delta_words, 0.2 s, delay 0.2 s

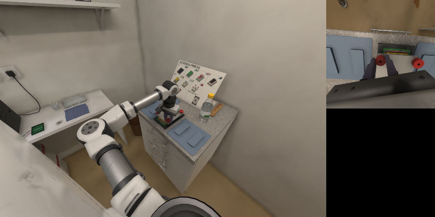R 33 491 479, 0 100 1, -86 0 51, 27. Base. Camera 552, 0 64 77, 100 0 0

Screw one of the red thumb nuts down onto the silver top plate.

R right 0 ccw 15 open 15 B500500500
